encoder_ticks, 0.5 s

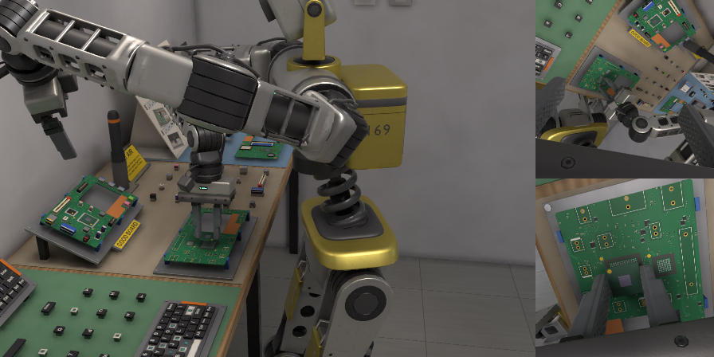R joints 87 24 -112 131 -112 69 -141, 259 -34 909, 4 12 -99, 96 -29 0, 30. L joints 126 43 -109 74 -36 90 -139, 474 180 1243, -9 -54 -83, 16 -83 53, 110. Torso joints 463. Base. Camera 263 1163 1569, -10 -91 -41, -99 12 -2
3042,2319,778,3542,774,2832,439,30,3478,2540,804,2890,1641,3077,462,110,463,0,0,2048

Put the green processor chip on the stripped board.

3018,2315,757,3526,739,2820,440,28,3479,2540,804,2890,1641,3077,462,110,463,0,0,2048
